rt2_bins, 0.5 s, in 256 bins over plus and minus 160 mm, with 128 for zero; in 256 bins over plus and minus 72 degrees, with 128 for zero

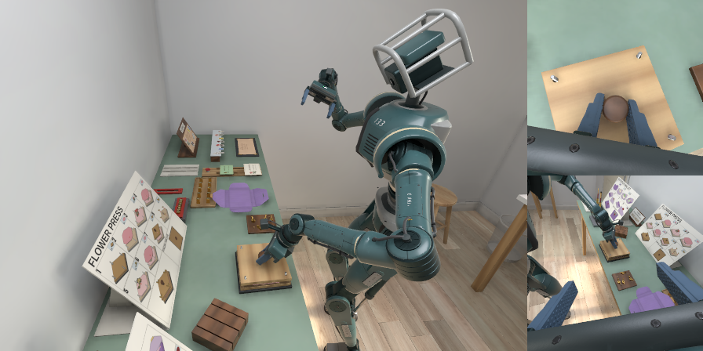R 338 -141 432, 11 87 -47, 92 9 39, 110. L 424 359 65, 54 -5 -84, -12 -99 -1, 31. Base. Camera 300 993 754, 18 -84 -51, -97 -24 5

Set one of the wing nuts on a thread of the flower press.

0 128 128 128 128 128 128 0 127 128 129 128 128 128 139 128 128 128
